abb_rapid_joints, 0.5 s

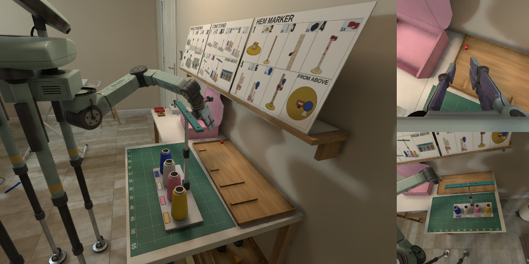R joints -47 109 86 110 105 88 -86, 796 -23 147, 50 25 -83, 37 -93 -6, 30. Torso joints 618. Base. Camera 442 -892 549, 29 85 -43, 95 -31 4
MoveAbsJ [-46.9,109.2,85.8,110.2,104.7,87.8,-85.6], vmax, fine, tool0;
g_MoveTo 30.2;
Set_torso [618.1];
Set_base [0.0,0.0,0.0];

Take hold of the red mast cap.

MoveAbsJ [-30.0,104.3,100.0,87.4,112.8,95.9,-108.8], vmax, fine, tool0;
Set_base [-0.1,0.0,0.0];
